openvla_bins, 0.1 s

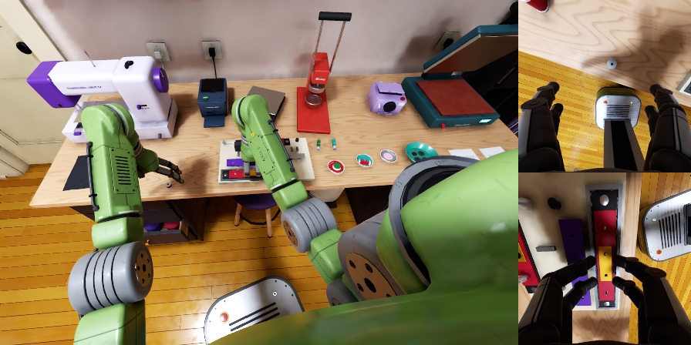R -22 -16 757, 0 55 83, 5 83 -55, 22, tips 18 -19 146, 18 19 147, -18 19 147, -18 -19 146. L -323 34 672, 0 55 83, 93 -31 21, 126, tips 18 74 147, 18 -74 147, -18 -74 147, -18 74 147. Camera 675, 0 -55 -84

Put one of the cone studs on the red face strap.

120 118 129 128 125 129 46 128 128 128 128 128 128 128 128 128 128 128 128 128 128 128 128 128 128 255 128 128 128 128 128 128 128 128 128 128 128 128
